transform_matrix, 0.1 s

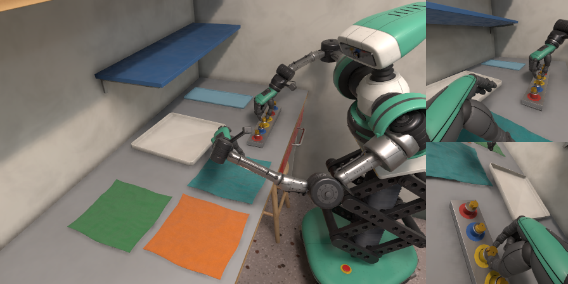R 448 -242 64, -1 1 -100, 94 35 -1, 8, tips 15 29 124, 15 62 126, 6 43 74, -10 41 66, -21 39 60. L 581 34 115, -40 -54 -74, -45 82 -35, 96, tips 15 12 123, 21 -106 124, 4 -106 125, -12 -107 122, -28 -104 102. Base. Camera 582 979 760, 7 -82 -56, -100 -5 -5
right matrix: -0.346 0.938 -0.013 0.448 0.938 0.346 0.011 -0.242 0.015 -0.008 -1.000 0.064; gripper: 0.008; thumb: 0.015 0.029 0.124; index: 0.015 0.062 0.126; middle: 0.006 0.043 0.074; ring: -0.010 0.041 0.066; little: -0.021 0.039 0.060
left matrix: -0.795 -0.453 -0.404 0.581 -0.194 0.821 -0.538 0.034 0.575 -0.349 -0.740 0.115; gripper: 0.096; thumb: 0.015 0.012 0.123; index: 0.021 -0.106 0.124; middle: 0.004 -0.106 0.125; ring: -0.012 -0.107 0.122; little: -0.028 -0.104 0.102
base: 0.000 0.000 0.000

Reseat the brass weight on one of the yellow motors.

right gripper: 0.006; thumb: 0.015 0.028 0.124; index: 0.015 0.060 0.125
